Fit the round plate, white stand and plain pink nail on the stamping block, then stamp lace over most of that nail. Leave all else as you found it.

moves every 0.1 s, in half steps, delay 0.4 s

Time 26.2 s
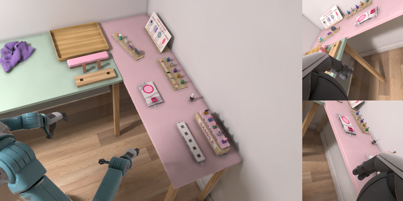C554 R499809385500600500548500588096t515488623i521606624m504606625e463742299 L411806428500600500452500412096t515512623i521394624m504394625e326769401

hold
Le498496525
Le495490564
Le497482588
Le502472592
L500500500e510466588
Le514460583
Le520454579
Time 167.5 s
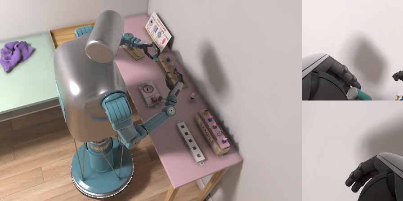C554 R556797519466497594582450528035t515522624i524572625m507572625e500809421 L536803558545524414417548470015t515468624i522438625m504439625e430794567

L531488452487500494500
L515494474494500498500
L506498489498500499500
hold
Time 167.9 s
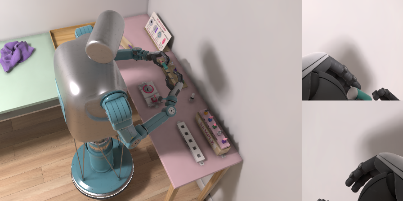C554 R556797519466497594582450528035t515522624i524572625m507572625e500809421 L548798538545500411422550461015t515468624i522438625m504439625e442804553

hold
hold
hold
R501498511499500497500
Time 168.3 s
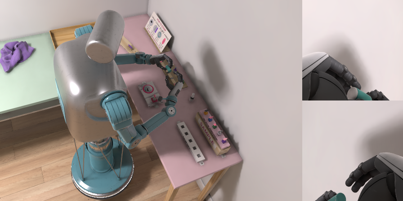C554 R556797519466497594582451528035t515522624i524572625m507572625e500809421 L551797534545497411423549460015t515468624i522438625m504439625e443805550

R499494523497500497500
R493494533e514496513
R489498538498498499500t500502500i500497500m500497500e515496512
R490500528t500504500i500495500m500495500e512496508
R492500516i500495500m500495500e505498504
R496500507t500504500i500495500m500494500e502500501
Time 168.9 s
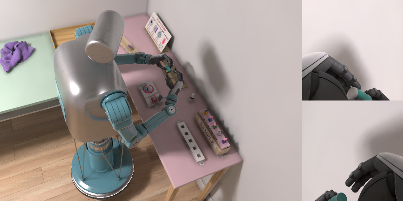C554 R555797522466498594582450528035t515522624i524572625m507572625e502809422 L551797535545497411423549460015t515468624i522438625m504439625e443805550

Rt500503500i500495500m500495500
Rt500503500i500495500m500494500
Rt500503500i500495500m500494500
Rt500504500i500495500m500499499
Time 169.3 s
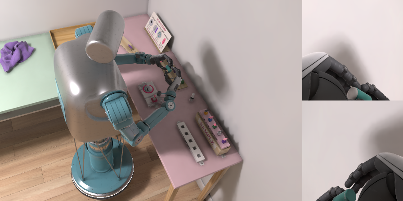C554 R554797527465499594581450529026t515525624i524567625m507567626e503808424 L551797535545497411423549460015t515468624i522438625m504439625e443805550

Ri500495500
Rt500501500i500499500m500497499
Rt500507498i499496498m499493498
Rt501512496i499494497m499491497
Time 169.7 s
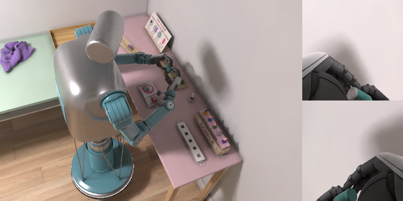C554 R553797528465499594581450529018t515528624i524561626m507561626e504808424 L550797534545497411423549460015t515469624i522438625m504439625e443805550

hold
Rt501513496i499494498m500492497 Lt501490497i499506498m501503498
L500500500501500498500t500497499i500502499m500501499
L499500502501500496500t500501500i500499500m500499500
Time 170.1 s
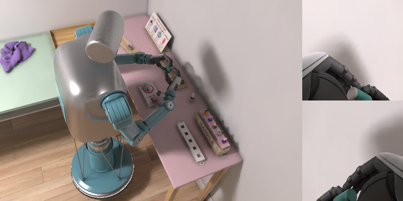C554 R553797528465499594581450529015t515530624i524560625m506561625e503808424 L550797535545497411423549460015t515469624i522438625m504439625e443805550

Rt501514496m500491497 L500500500501500498500t500502500i500499500m500499500
Ri499494498e506498494 L500500500499500502500t500502500i500498500m500498500
Rt501515496 Lt500503500i500498500m500497500
L499500502t499506500i500494500m500493500
